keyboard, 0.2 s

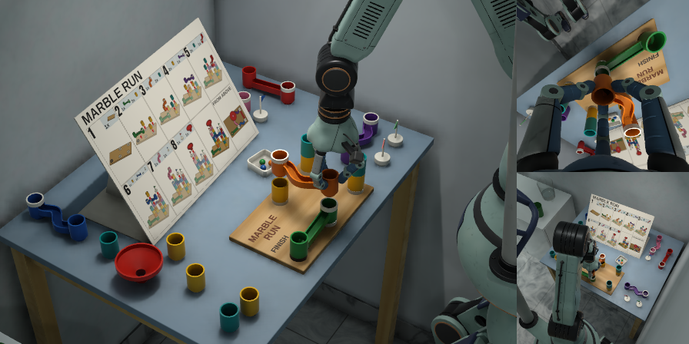R 130 1071 1244, 0 100 0, -99 0 10, 27, tips 0 -21 144, 19 11 144, -19 11 144. Base. Camera 1202, -1 65 76, 100 1 0

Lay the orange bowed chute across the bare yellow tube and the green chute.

> d1 f11 q1 j1 x15
